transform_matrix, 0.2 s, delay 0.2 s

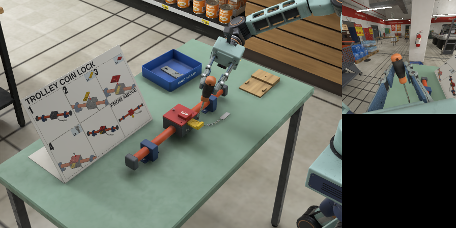R 455 169 1138, -25 95 -19, 92 30 24, 32. Base. Camera -248 1197 2025, 50 -60 -63, -77 -64 -1
matrix: -0.285 0.924 -0.253 0.455 0.113 0.295 0.949 0.169 0.952 0.242 -0.189 1.138; gripper: 0.032
base: 0.000 0.000 0.000

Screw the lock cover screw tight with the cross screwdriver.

matrix: 0.010 0.969 -0.247 0.452 -0.067 0.247 0.967 0.111 0.998 0.007 0.067 1.090; gripper: 0.021
